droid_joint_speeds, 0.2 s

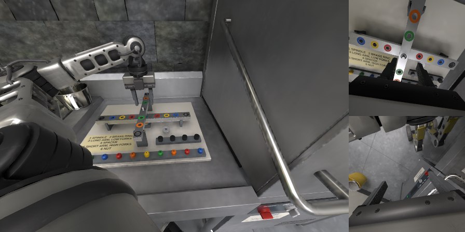R joints 155 76 -102 131 -41 116 -114, 210 -280 297, 0 0 -100, 0 100 0, 110. L joints 108 87 -93 108 -85 103 68, 354 435 155, 1 0 -100, 73 -68 0, 52. Torso joints 303. Base. Head 40 38. Camera 106 56 418, 60 51 -62, 64 -77 0

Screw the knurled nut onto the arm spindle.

[0.00, 0.00, 0.00, 0.00, 0.00, 0.00, 0.00, 0.00, -0.15, -0.40, 0.03, 0.25, 0.09, -0.20, 1.27, 0.48, 0.000, 0.000, 0.000, 0.00, 0.00, 0.00]
